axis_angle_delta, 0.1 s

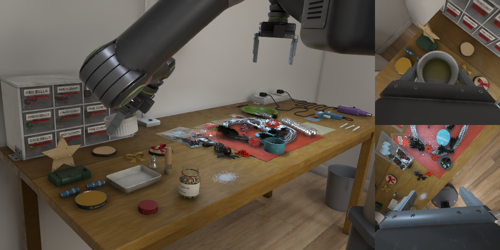R 595 80 345, 0 0 -100, 0 -100 0, 110. L 333 544 166, 13 52 -84, 98 -19 4, 89. Camera -552 352 440, 96 0 -29, 2 -100 6

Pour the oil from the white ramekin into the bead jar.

right position: 0.0 0.0 0.0; rotation: 0.42 -0.90 0.09 0.1
left position: -1.3 -3.5 -0.2; rotation: -0.24 -0.10 -0.97 8.8; gripper: 7.9
